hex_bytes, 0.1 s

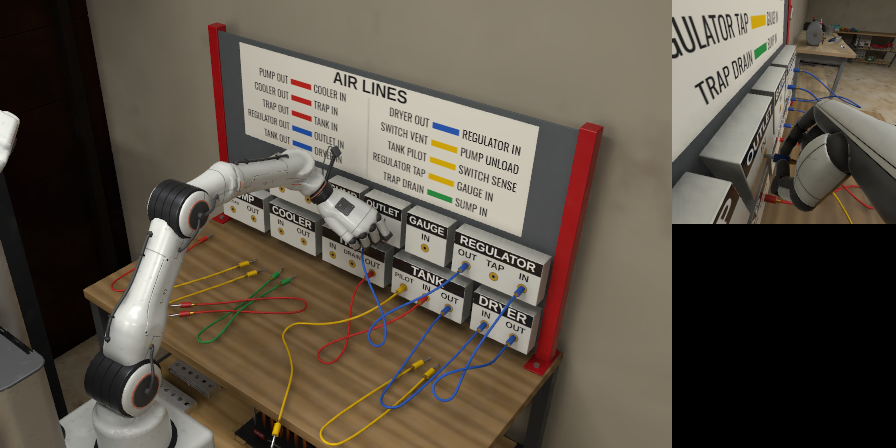R 105 1040 1597, 36 86 37, 71 0 -70, 0, tips 24 50 154, 27 78 157, 9 64 89, -14 62 79, -31 60 72. Base. Camera 1251, 0 53 85, 100 0 0

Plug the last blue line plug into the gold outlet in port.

800800800800800800FFF80C80C7F48087F2800800800800800800800800800800800800800
